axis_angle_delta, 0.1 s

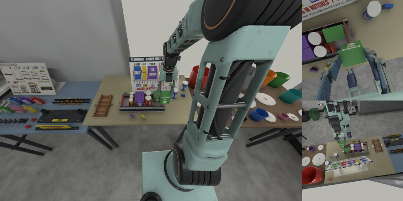R 458 1 982, 0 -2 -100, -5 -100 2, 66. Base. Camera -5 130 1477, 62 -4 -78, -7 -100 0

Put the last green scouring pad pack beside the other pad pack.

position: 1.7 3.7 -0.1; rotation: 0.77 0.35 -0.53 0.9; gripper: 6.2
